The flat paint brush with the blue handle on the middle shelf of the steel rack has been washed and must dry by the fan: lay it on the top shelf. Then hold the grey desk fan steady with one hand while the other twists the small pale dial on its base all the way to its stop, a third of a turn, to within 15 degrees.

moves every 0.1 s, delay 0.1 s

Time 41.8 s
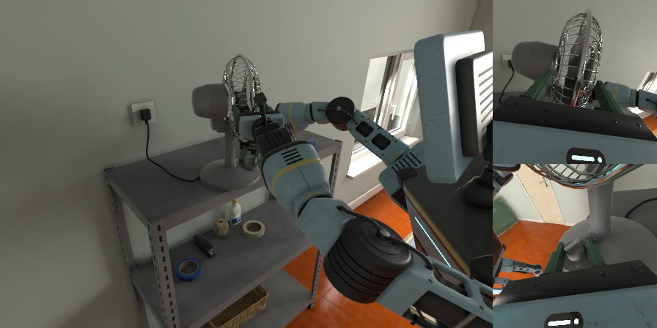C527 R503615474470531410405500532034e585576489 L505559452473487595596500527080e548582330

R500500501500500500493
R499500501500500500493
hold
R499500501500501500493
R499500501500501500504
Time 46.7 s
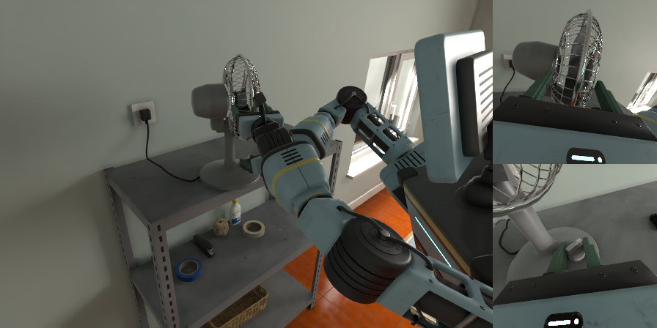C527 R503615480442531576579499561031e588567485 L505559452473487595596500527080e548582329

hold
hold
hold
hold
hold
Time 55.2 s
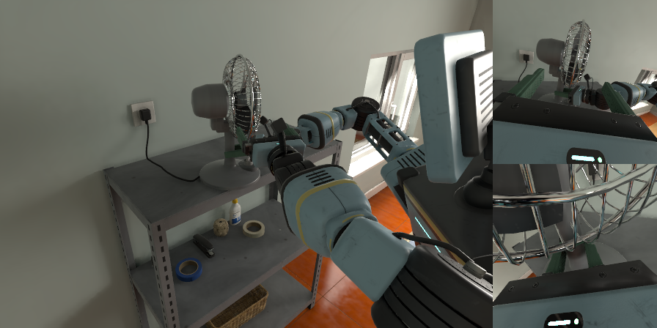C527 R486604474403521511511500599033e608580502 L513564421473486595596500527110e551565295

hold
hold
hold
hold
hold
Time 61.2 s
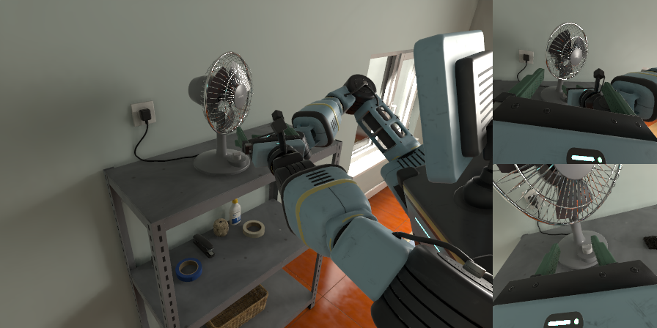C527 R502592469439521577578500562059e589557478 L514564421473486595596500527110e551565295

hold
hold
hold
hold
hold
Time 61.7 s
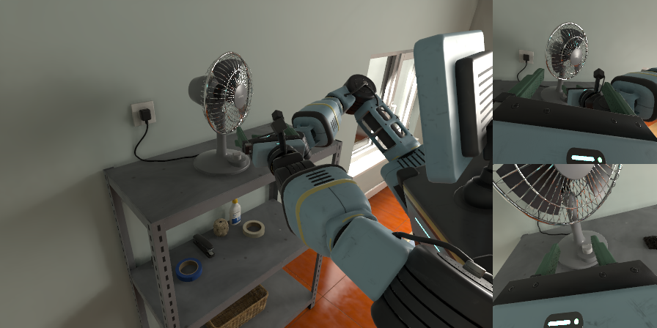C527 R502592469439521577578500562059e589557478 L514564421473486595596500527110e551565295

hold
hold
hold
hold
hold
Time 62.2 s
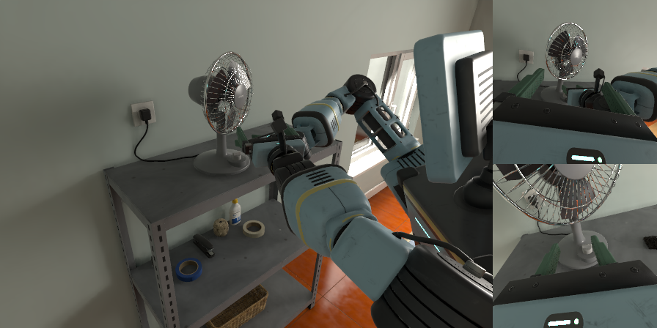C527 R502592469439521577578500562059e589557478 L514564421473486595596500527110e551565295

hold
hold
hold
hold
hold
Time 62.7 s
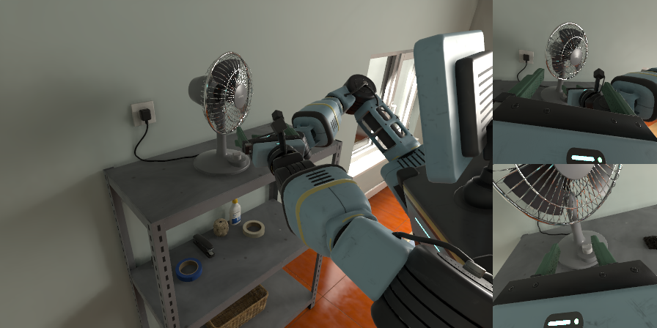C527 R502592469439521577578500562059e589557478 L514564421473486595596500527110e551565295

hold
hold
hold
hold
hold
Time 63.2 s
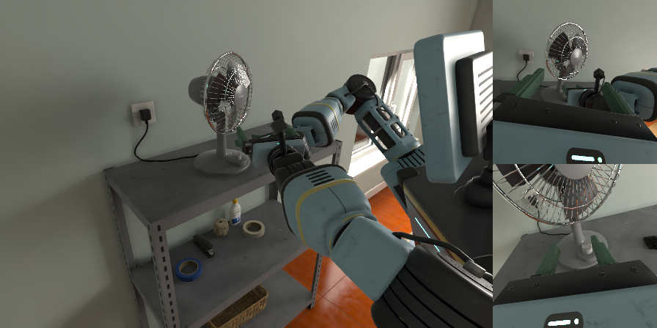C527 R502592469439521577578500562059e589557478 L514564421473486595596500527110e551565295

hold
hold
hold
hold
hold
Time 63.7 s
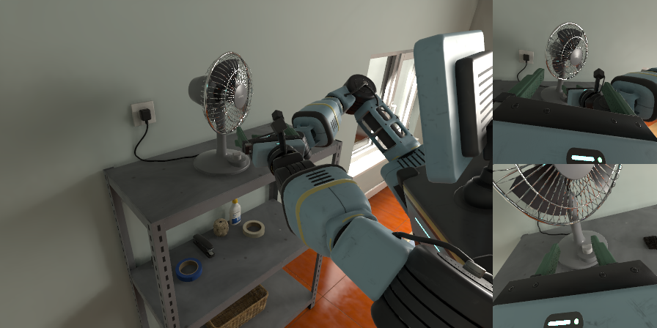C527 R502592469439521577578500562059e589557478 L514564421473486595596500527110e551565295

hold
hold
hold
hold
hold
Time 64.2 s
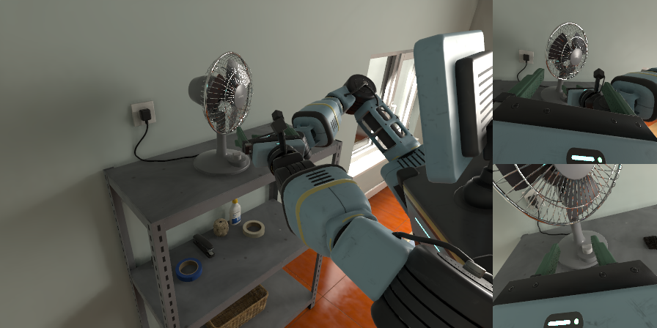C527 R502592469439521577578500562059e589557478 L514564421473486595596500527110e551565295

done
